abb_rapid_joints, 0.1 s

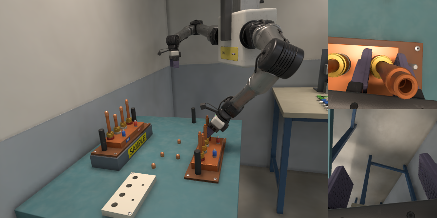R joints 5 103 -13 138 -87 76 -135, 309 -397 322, 0 0 -100, 0 -100 0, 94. L joints 74 66 -139 130 -20 -38 -88, 321 263 77, 53 -38 -76, -58 -81 0, 30. Torso joints 499. Base. Camera 675 1198 519, -16 -94 -30, -98 19 -8
T_ROB_R: MoveAbsJ [4.9,102.5,-12.5,137.6,-87.0,75.7,-134.7], vmax, fine, tool0;
T_ROB_R: g_MoveTo 94.0;
T_ROB_L: MoveAbsJ [74.3,65.9,-138.6,129.6,-20.2,-38.1,-87.7], vmax, fine, tool0;
T_ROB_L: g_MoveTo 30.3;
Set_torso [499.2];
Set_base [0.0,0.0,0.0];

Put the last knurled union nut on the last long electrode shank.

T_ROB_R: MoveAbsJ [4.9,102.6,-12.4,137.6,-86.9,75.8,-134.6], vmax, fine, tool0;
T_ROB_L: MoveAbsJ [74.9,66.9,-138.5,128.8,-19.8,-33.7,-92.1], vmax, fine, tool0;
T_ROB_L: g_MoveTo 41.3;
Set_base [0.1,0.0,0.0];
